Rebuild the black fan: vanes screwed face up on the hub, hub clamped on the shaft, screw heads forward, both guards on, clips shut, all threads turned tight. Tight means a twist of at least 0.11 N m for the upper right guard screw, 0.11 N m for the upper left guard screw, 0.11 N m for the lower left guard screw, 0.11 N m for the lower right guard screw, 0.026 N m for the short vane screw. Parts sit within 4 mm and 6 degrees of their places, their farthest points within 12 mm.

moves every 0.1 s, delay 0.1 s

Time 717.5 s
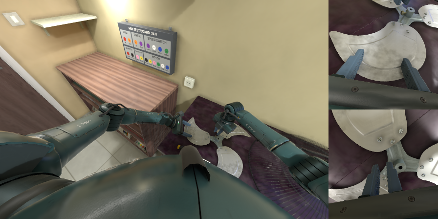C549 R584652336500600500555500417014e602586264 L542658342583555495494499400072e450581311 E511549

R524501512500450500500
R516503508500449500500
R508510505501449500500
R503516502501452500500
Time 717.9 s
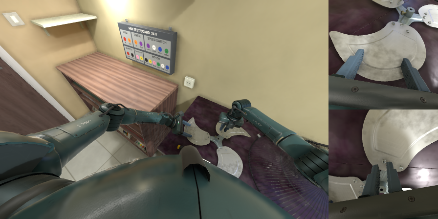C549 R592652340500600500597500475014e604580268 L542658342583555495494499400072e450581311 E511549

R500513501500470500500
R500507501500488499500
R500502502
hold
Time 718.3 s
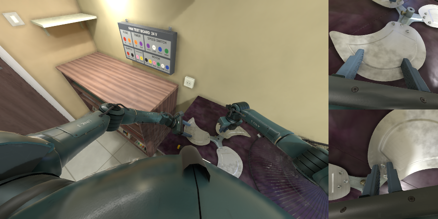C549 R593656340500600501599499512014e604580269 L542658342583555495494499400072e450581311 E511549

hold
R501503502
R501505502
R500507502499500500500
R500508502
